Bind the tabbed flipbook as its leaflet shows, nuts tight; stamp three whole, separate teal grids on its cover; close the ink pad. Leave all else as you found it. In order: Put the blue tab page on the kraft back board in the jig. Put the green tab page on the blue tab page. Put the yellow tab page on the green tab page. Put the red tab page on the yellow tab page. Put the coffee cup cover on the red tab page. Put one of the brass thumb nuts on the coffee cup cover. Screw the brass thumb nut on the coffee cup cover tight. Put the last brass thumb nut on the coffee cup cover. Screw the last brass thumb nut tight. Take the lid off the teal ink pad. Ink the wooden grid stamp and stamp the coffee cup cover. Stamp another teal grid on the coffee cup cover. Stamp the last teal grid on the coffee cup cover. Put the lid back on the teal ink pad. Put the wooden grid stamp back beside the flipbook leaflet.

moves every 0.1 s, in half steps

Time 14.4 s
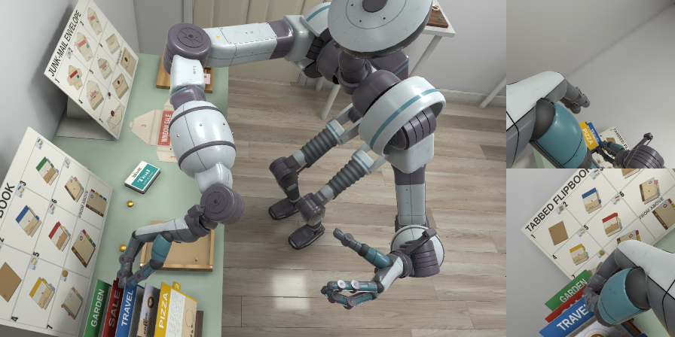C554 R469699313471541413416532543000t525566646i530580656m505583656e481656454 L578685326405492531530513595119t521513652i530370654m506370654e692775395

R482460539t502507497
R485466560t502508497m500499501
R488472577t502508497m500499500
R488482593
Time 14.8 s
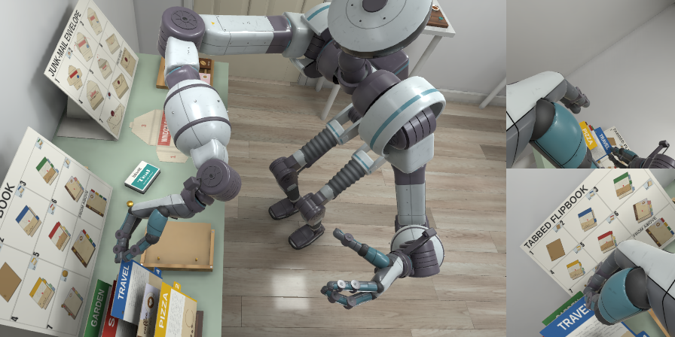C554 R466693326471541413416532543000t525568646i530581656m505584656e476652466 L578685326405492531530513595119t521513652i530370654m506370654e692775395

R491488602e467480594
R494494605500500497500
R494496599503500492500
R499506581508502479500t501501498
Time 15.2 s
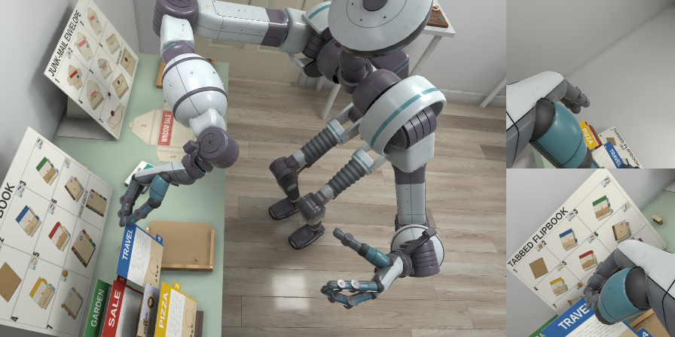C554 R465691346472542414417534543000t525568646i530581656m505584656e470649484 L578685326405492531530513595119t521513652i530370654m506370654e692774396

R504514560510506466500t501500498
R507524543513508455500
R507528537516508450500e494506525
R507528537517506448500t503505499m500498499e495506521
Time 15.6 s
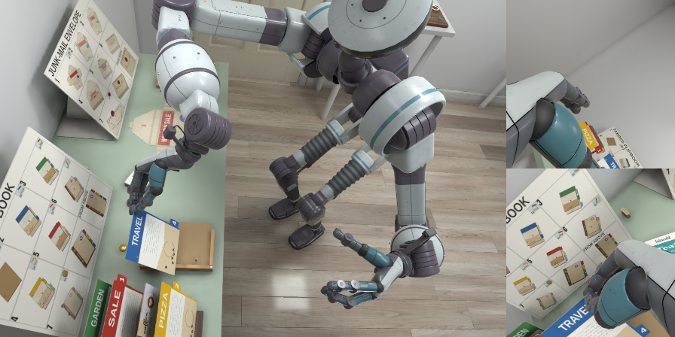C554 R466697356483556419433553552000t525565645i530578656m505584656e468650493 L578685326405492531530513595119t521513652i530370654m506370654e692775395

R507526537516506447500t504509498e494514522
R509526536516508447500e494522517
R506530536516508447500e494524517
R507530534516506447500t500502497
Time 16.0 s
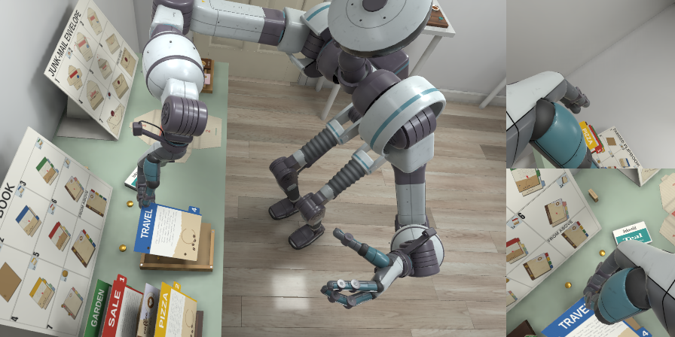C554 R469703364501567426458567561000t526567646i530581656m505584656e467654497 L578685326405492531530513595119t521513652i530370654m506370654e692774396

R507530534516506447500
R507532534514508451500
R505538531513506455500t501504498
R504548521510504466500t502507498
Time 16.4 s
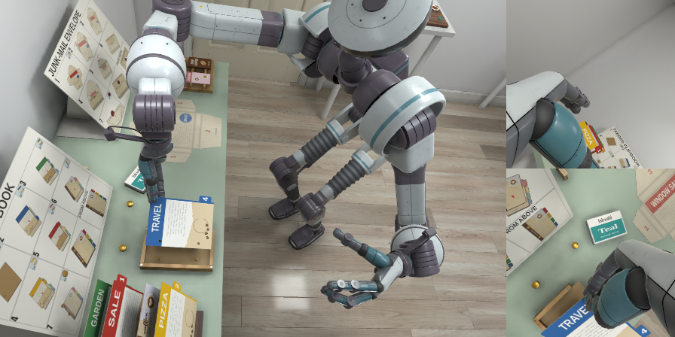C554 R471709370520571432484571569000t525565645i530579656m505584656e465661499 L578685326405492531530513595119t521513652i530370654m506370654e692775395

R501556513506502480500t502509498
R501552504
R500538500
R501520499t501502497
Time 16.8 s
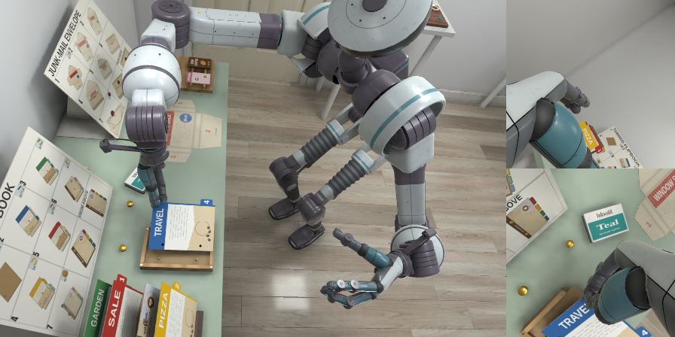C554 R471718371523571433488570570000t525567646i530581656m505584656e465667500 L578685326405492531530513595119t521513652i530370654m506370654e692775395

hold
Rt502501497
Rt502504498
Rt503507498
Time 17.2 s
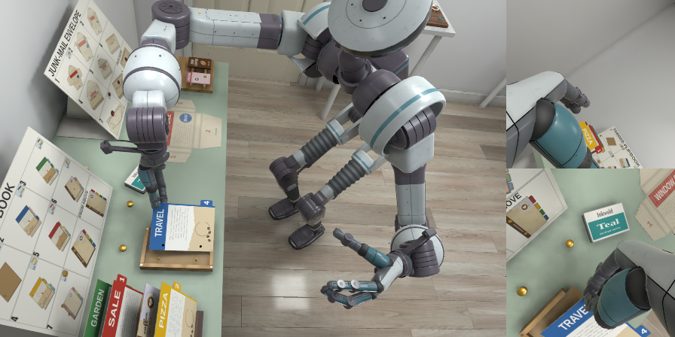C554 R471719371523571433488570570000t525565645i530578656m505583656e465667500 L578685326405492531530513595119t521513652i530370654m506370654e692775395

R497500494500500497500t503509498
R493502484500504492500
R488506473500506486500
R484510466498506483500t500503497
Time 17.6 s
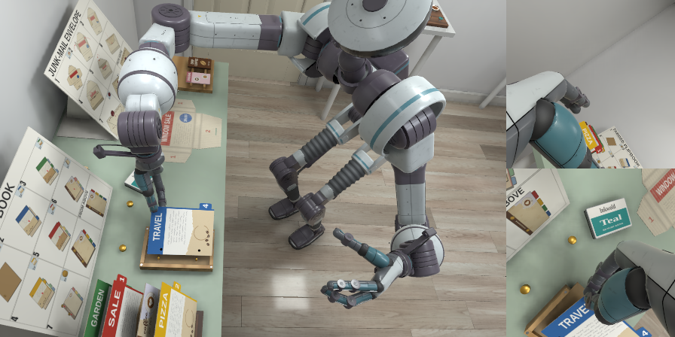C554 R469719368526570433494570571000t526567646i530580656m505584656e465669497 L578685326405492531530513595119t521513652i530370654m506370654e692775395

R487514471498506486500
R493518484
R499518496t501505497
R500516500500500500500t502507498
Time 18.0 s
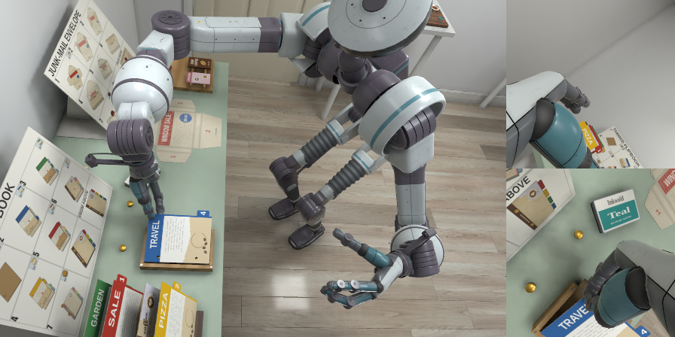C554 R468723364528568432499571570000t525566645i530579656m505584656e466672493 L578685326405492531530513595119t521513652i530370654m506370654e692775395

R500516500t502509498
R500514500
R500512500
Rt501502497
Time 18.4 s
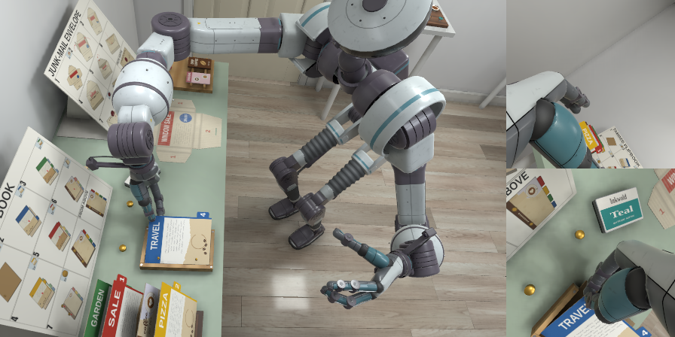C554 R468725364528568432499571570000t525568646i530581656m505584656e466673493 L578685326405492531530513595119t521513652i530370654m506370654e692775395

Rt501501497
Rt501500496
Rt502503496
Rt501501499i500508500m500508500
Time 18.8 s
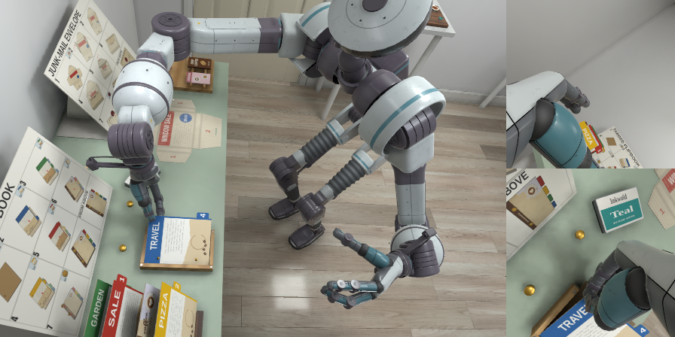C554 R468725364528568432499571570000t525564644i530578655m505583656e466673493 L578685326405492531530513595119t521513652i530370654m506370654e692775395

Rt502506500i499506500
Rt502509498i499506500m500508500
Rt502509498i499507499m500503500
Rt501505499i500507499m500499500
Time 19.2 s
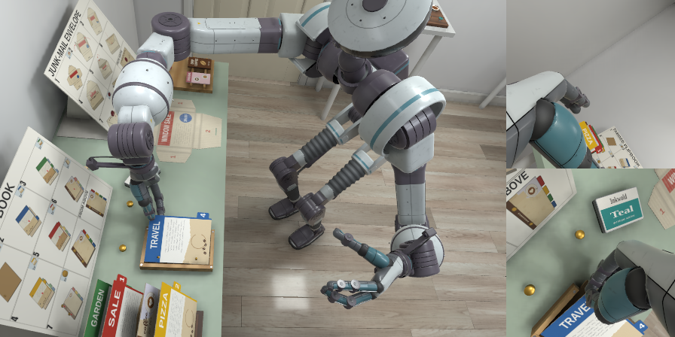C554 R468725364528568432499571570000t527572644i529588655m505593656e466673493 L578685326405492531530513595119t521513652i530370654m506370654e692775395

Rt499499502i501509500
Rt497491504i502506501m500496500
Rt495483506i501500501m500495500
Rt496482506i500496501m500494500
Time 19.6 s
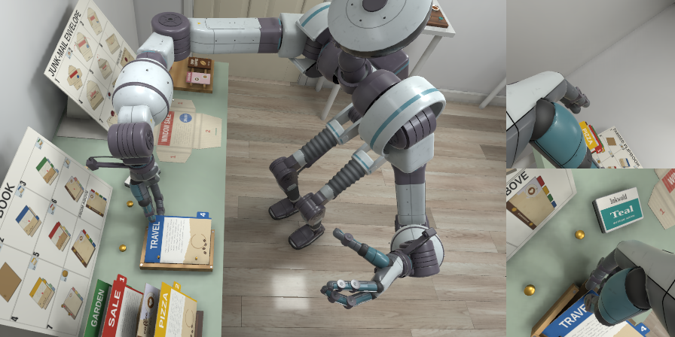C554 R468725364528568432499571570010t523560649i530594656m505588656e466673493 L578685326405492531530513595119t521513652i530370654m506370654e692775395

Rt499495501i499495500m500499500
Rt502505498m500502500
Rt502508497m500503500
Rt502506498m500502500
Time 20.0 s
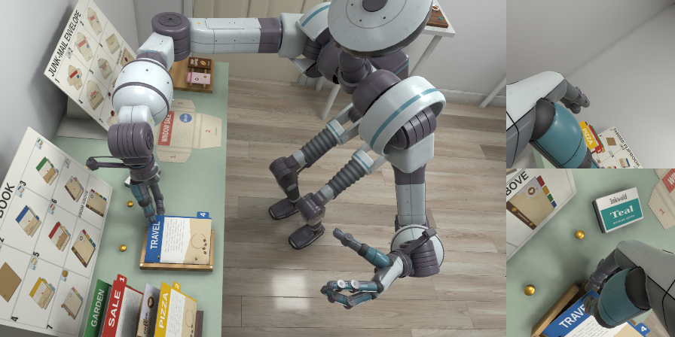C554 R468725364528568432499571570008t524562648i529590656m505589656e466673493 L578685326405492531530513595119t521513652i530370654m506370654e692775395

hold
hold
R500500508
R498500518e497494520
R496500534e495494535
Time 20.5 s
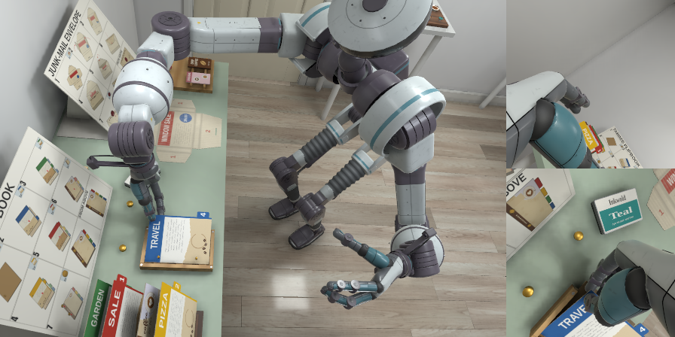C554 R468725366528568432499571570006t525564647i529590656m505590656e466673495 L578685326405492531530513595119t521513652i530370654m506370654e692775395

R494494541
R496474542
R496454534499500501500m500501500
R495440510498498510500i501501499m501502499
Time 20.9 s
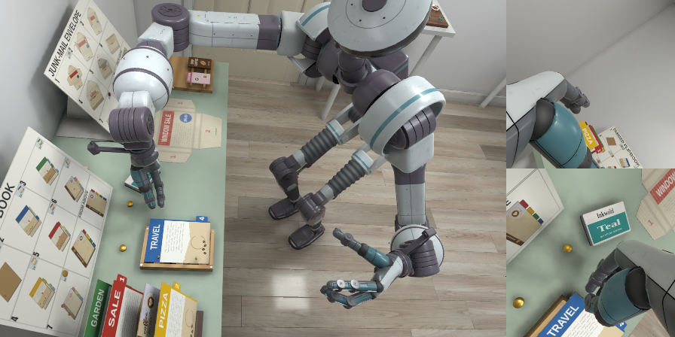C554 R467721374527567431499571570006t525564647i529590656m505590656e465671503 L577685326405492531530513595119t521513652i530370654m506370654e692775395

R492442483496496523500
R490454449493494537500
R488468426490494551500i500501500
R487478416490492556500
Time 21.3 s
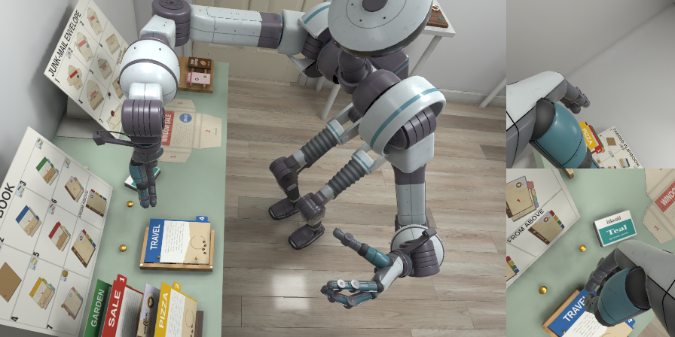C554 R465711366514569429480572566007t525564647i530591655m506592655e465663498 L578685326405492531530513595119t521513652i530370654m506370654e692775395

R486478415487492559500e513460441
R486480415487494559500e516462438
R486478415485494560500e519464436
R484478413485494560500
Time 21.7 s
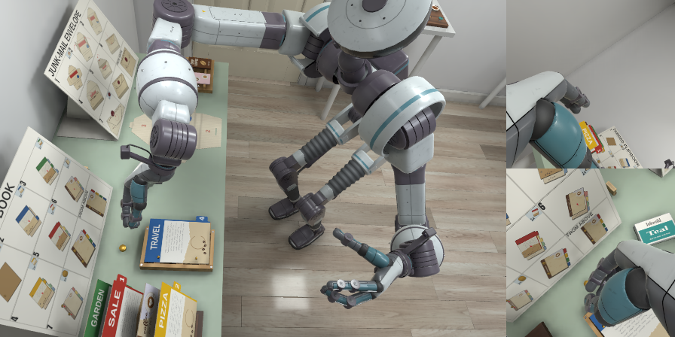C554 R461707348492564423449563558007t525564647i530591655m506592655e469656485 L577685326405492531530513595119t521513652i530370654m506370654e692775395

R483482415487492559500
R483484415487492559500
R484482416485494558500
R488486432487496548500
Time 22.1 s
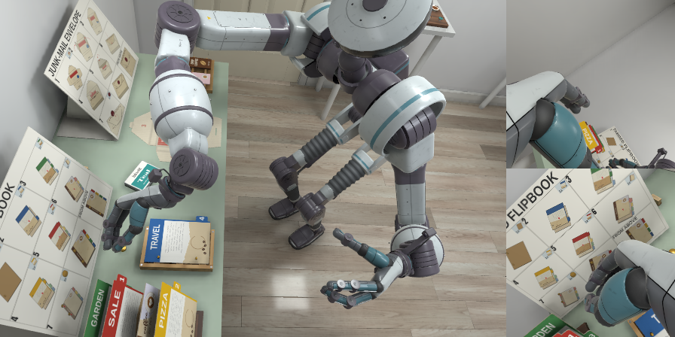C554 R457702331474550417424542549007t525564647i530591655m506592655e473653472 L577685326405492531530513595119t521513652i530370654m506370654e692774396

R492490450490496536500
R495496474495498521500
R497498491
hold
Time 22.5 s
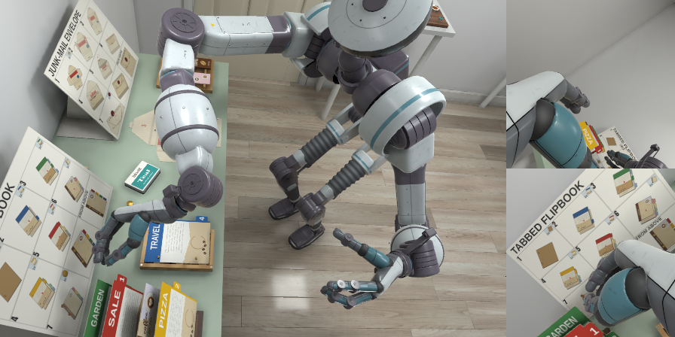C554 R456700324468542415417531546007t525564647i530591655m506592655e476653466 L578685326405492531530513595119t521513652i530370654m506370654e692774396

hold
hold
hold
R504510516
R510518534
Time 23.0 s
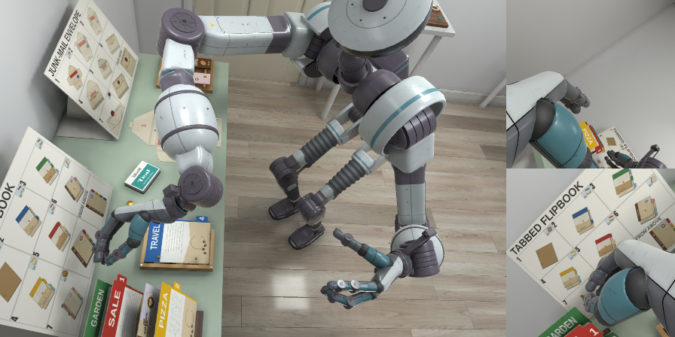C554 R456701325468542415417531546007t525564647i530591655m506592655e476653467 L578685326405492531530513595119t521513652i530370654m506370654e692774396

R515530557
R522534570
R523540580e477510560
R524540579e480510557
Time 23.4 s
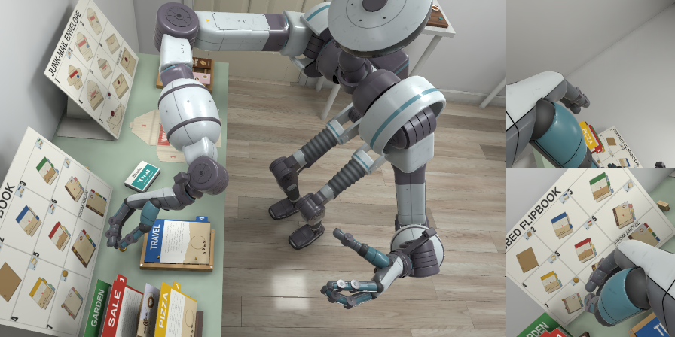C554 R460708338468541415417531546007t525564647i530591655m506592655e471655477 L578685326405492531530513595119t521513652i530370654m506370654e692775395

R523542577500500500500e483508555
R524540576
R523540577
R522540576
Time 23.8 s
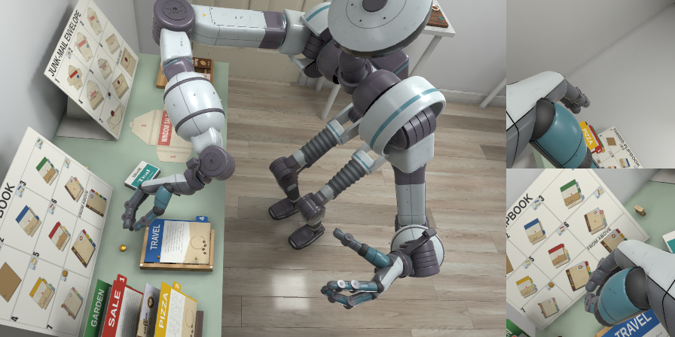C554 R464716354468541415417531546007t525564647i530591655m506592655e468658488 L578685326405492531530513595119t521513652i530370654m506370654e692775395

R518542560
R513544540
R505546517
R501544504e500520494
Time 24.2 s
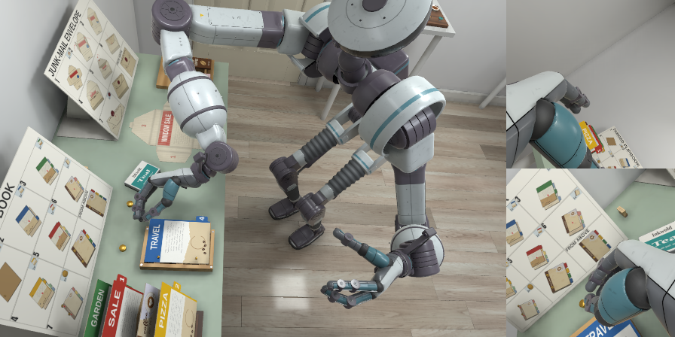C554 R467724364468541415417531546007t525564647i530591655m506592655e466663494 L578685326405492531530513595119t521513652i530370654m506370654e692775395

R499538499e500516492
R500528500e502514490
R500516500
hold
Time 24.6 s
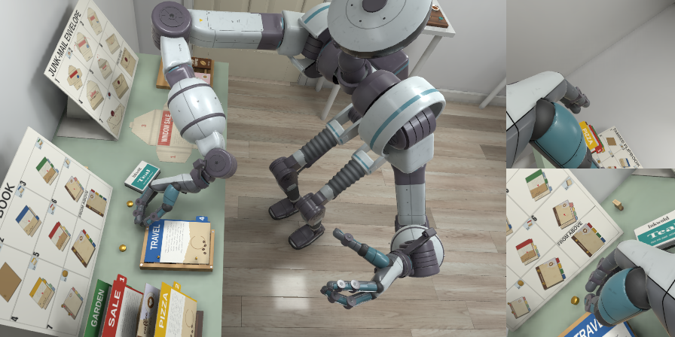C554 R467730363468541415417531546007t525564647i530591655m506592655e466666493 L577685326405492531530513595119t521513652i530370654m506370654e692775395

hold
hold
R503500500
R506500500
R507500502
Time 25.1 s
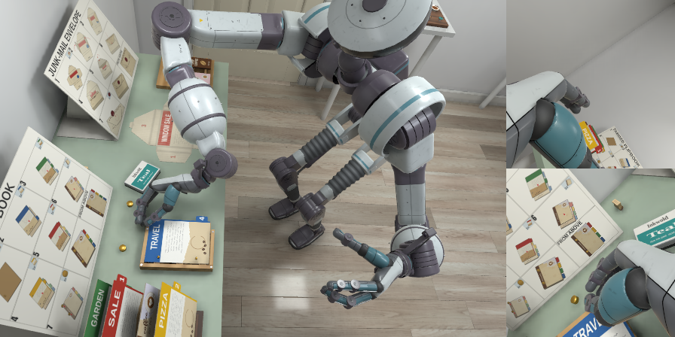C554 R468731364468541415417531546007t525564647i530591655m506592655e466666493 L578685326405492531530513595119t521513652i530370654m506370654e692775395

R506498500
R506500500
R507500499
R508500500
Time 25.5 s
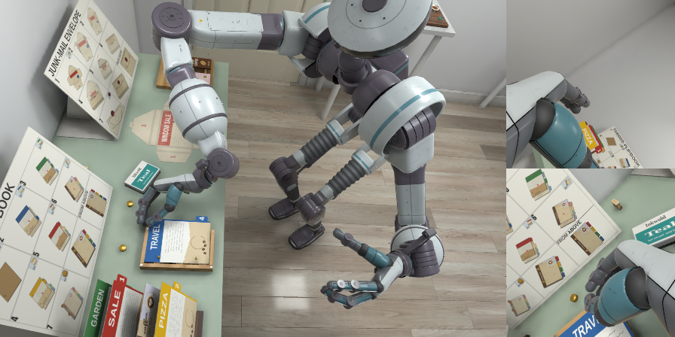C554 R469730364468541415417531546007t525564647i530591655m506592655e466666492 L578685326405492531530513595119t521513652i530370654m506370654e692775395

R508498500
R507500502
R506500500
R506500500
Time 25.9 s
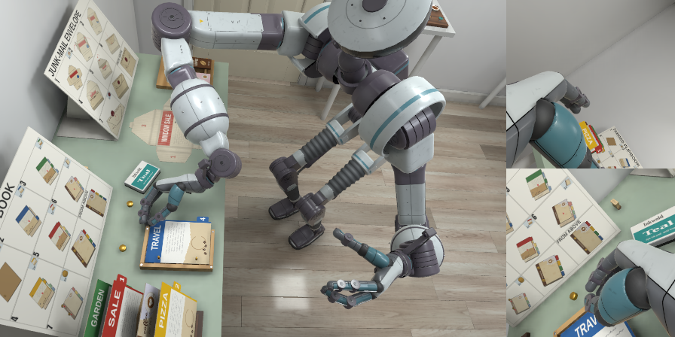C554 R470730364468541415417531546007t525564647i530591655m506592655e466666492 L578685326405492531530513595119t521513652i530370654m506370654e692775395

R506500500
R506500500
Rm500500499
Rm500499499
R500500500m499498498
Rm499497498
Rm499496499
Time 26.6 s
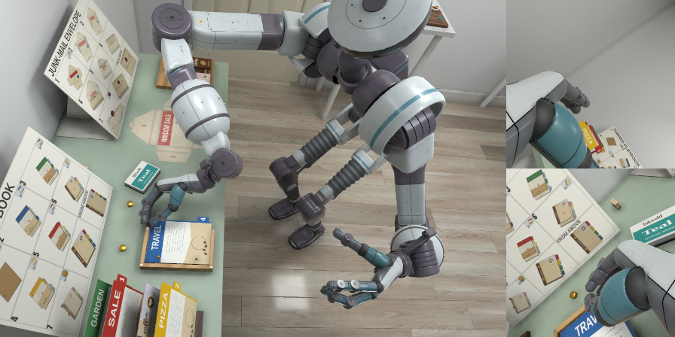C554 R471730364468541415417531546007t525564647i530591655m505592653e466666491 L577685326405492531530513595119t521513652i530370654m506370654e692775395

Rm500496500
Rm500496501
Rm501496501
Rm501497501
R494500500500502500500m501498500
R487498501m500500499
R480484499m499502499
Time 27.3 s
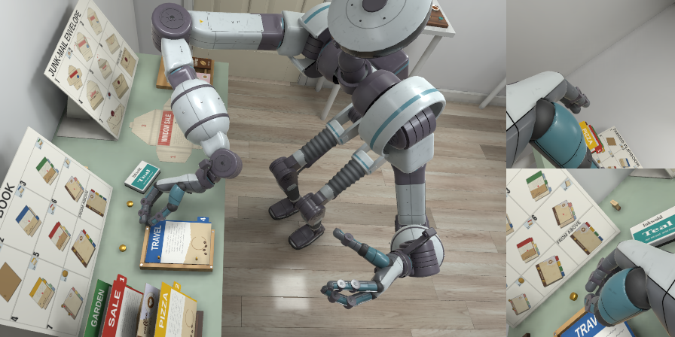C554 R470730364467541415417531547006t525564647i530591655m507589655e466666492 L578685326405492531530513595119t521513652i530370654m506370654e692775395

R480466499m499503499
R485442492
R489428480m500501500
R483430447e509460469
